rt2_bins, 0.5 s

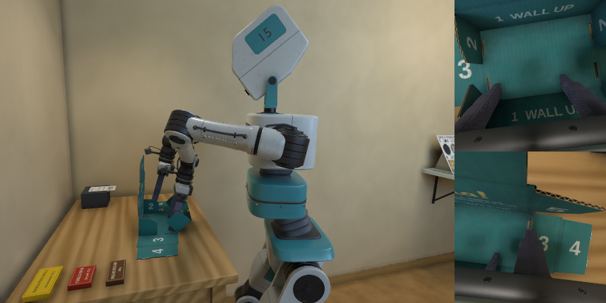R 526 -184 77, 26 6 -96, 24 -97 0, 0. L 431 -74 17, 27 7 -96, 24 -97 0, 110. Base. Camera 211 947 468, 0 -99 -16, -100 -1 2

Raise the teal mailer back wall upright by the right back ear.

0 128 128 128 128 128 128 255 128 128 165 125 138 128 116 128 128 128
